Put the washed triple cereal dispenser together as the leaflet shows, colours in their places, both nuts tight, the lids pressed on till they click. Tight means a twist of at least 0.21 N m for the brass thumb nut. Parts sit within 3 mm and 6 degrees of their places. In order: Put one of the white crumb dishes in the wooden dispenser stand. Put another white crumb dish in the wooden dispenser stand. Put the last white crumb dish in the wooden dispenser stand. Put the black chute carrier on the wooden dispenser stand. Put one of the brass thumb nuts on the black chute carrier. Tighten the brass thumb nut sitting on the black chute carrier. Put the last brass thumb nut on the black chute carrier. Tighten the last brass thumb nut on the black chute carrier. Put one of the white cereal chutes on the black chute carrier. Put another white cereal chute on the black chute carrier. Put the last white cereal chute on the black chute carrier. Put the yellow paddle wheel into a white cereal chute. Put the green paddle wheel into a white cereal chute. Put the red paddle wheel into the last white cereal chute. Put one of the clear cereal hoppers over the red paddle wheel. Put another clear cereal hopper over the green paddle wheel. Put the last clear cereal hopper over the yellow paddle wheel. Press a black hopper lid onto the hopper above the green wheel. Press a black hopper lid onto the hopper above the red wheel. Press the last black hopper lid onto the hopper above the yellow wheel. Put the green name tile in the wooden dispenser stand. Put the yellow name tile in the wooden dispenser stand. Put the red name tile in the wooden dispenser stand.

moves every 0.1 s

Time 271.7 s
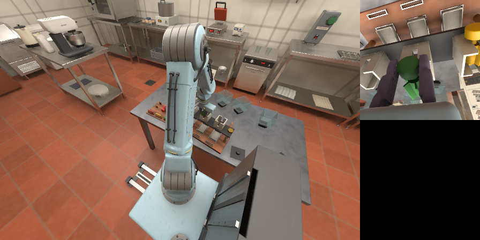C549 R532640384501600500423501564030e502529336

R500509500
R500510500
R499511500
R500512500
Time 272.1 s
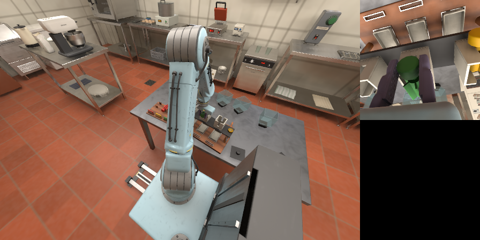C549 R532645384501600500423501564030e504530339

R501512500
R500514500
R499516500
R500515500
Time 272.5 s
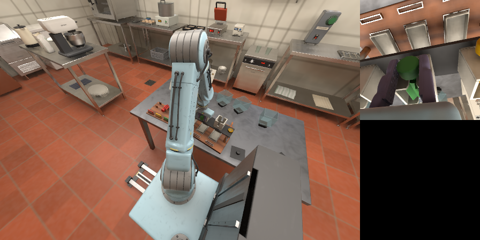C549 R532651384501600500423501564030e506533343

R500513500
R500508500
hold
hold
R500500500500500501514
